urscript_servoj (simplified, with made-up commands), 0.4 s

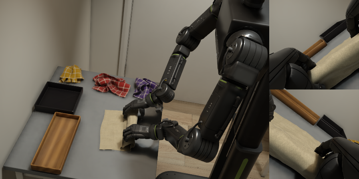R joints 27 24 -91 85 -25 -58 107, 396 -36 23, 17 12 -98, 99 0 17, 60, tips 13 2 105, 17 75 105, 3 75 105, -11 74 102, -23 73 92. L joints 16 31 -85 85 -55 -59 120, 388 92 34, 44 -12 -89, -90 -1 -44, 23, tips 14 -21 105, 18 -57 105, 4 -56 105, -10 -55 103, -23 -53 92. Torso joints 913. Base. Camera 336 1093 1111, 5 -78 -63, -98 -15 11
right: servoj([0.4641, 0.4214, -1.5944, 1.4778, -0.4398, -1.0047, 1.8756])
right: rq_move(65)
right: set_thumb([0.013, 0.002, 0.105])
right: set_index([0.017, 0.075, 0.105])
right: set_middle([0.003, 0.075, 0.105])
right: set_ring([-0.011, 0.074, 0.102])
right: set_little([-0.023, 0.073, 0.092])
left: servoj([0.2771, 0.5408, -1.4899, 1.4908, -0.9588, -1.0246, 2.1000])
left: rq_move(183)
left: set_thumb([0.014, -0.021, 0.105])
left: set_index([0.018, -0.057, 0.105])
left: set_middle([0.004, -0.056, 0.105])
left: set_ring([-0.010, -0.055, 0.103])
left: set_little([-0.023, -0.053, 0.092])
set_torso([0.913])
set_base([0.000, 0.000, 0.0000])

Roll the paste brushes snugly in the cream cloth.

right: servoj([0.4623, 0.4239, -1.5946, 1.4825, -0.4415, -1.0074, 1.8761])
right: rq_move(80)
right: set_thumb([0.013, 0.005, 0.105])
right: set_index([0.017, 0.073, 0.105])
right: set_middle([0.003, 0.073, 0.105])
right: set_ring([-0.011, 0.073, 0.102])
right: set_little([-0.023, 0.074, 0.092])
left: rq_move(230)
left: set_thumb([0.014, -0.035, 0.101])
left: set_index([0.018, -0.050, 0.103])
left: set_middle([0.004, -0.054, 0.104])
left: set_ring([-0.011, -0.053, 0.102])
set_base([0.000, 0.000, 0.0001])
